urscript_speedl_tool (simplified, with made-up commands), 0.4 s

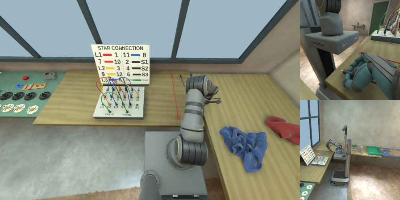R 332 653 265, 11 71 -70, -99 0 -15, 3, tips 14 26 91, 16 45 92, 6 37 54. Base. Head 0 57. Camera 664, 0 84 54, 100 0 0

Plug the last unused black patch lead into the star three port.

speedl(in_tool([0.008, 0.004, -0.005, -0.03, -0.05, 0.01]), a=5)
rq_move(255)
set_thumb([0.000, 0.000, 0.000])
set_index([0.002, -0.002, 0.000])
set_middle([0.000, 0.003, -0.002])
set_base([0.000, 0.000, 0.000])
set_head([0.00, 0.00])
